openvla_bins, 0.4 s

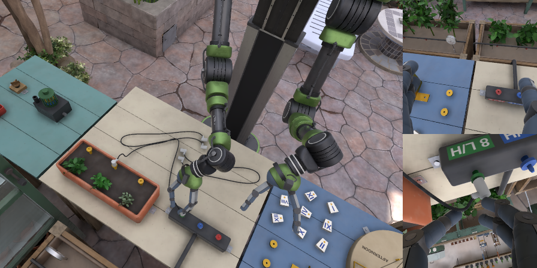R -82 252 903, -38 90 19, 84 43 -35, 23, tips 0 -19 145, 12 24 150, -12 18 146. L 193 231 731, -31 95 9, -92 -32 22, 126, tips 0 75 145, 12 -74 147, -12 -74 147. Base. Camera 1006, 14 -54 -83

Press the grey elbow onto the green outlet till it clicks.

128 134 139 128 128 128 51 128 128 128 128 124 126 128 128 128 128 128 128 128 128 128 255 128 128 128 128 128 128 128 128 128 128 128 128
